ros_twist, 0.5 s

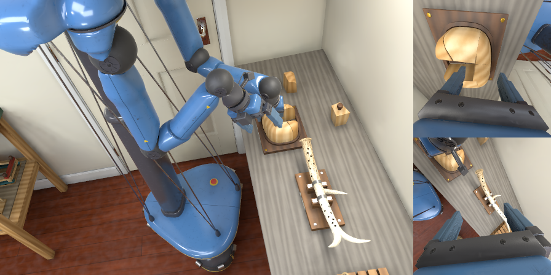R 414 -150 333, 47 10 -88, 88 -15 46, 94. L 416 82 108, -4 28 -96, -99 -12 1, 72. Base. Camera 480 -820 1130, -23 60 -77, 97 15 -17

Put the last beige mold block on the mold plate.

right_twist: {linear: {x: 0.000, y: 0.000, z: 0.000}, angular: {x: 0.00, y: 0.00, z: 0.00}}
right_gripper: {position: 0.094}
left_twist: {linear: {x: 0.050, y: 0.118, z: 0.071}, angular: {x: -0.49, y: -0.76, z: 0.02}}
left_gripper: {position: 0.072}
cmd_vel: {linear: {x: 0.000, y: 0.000}, angular: {z: 0.000}}
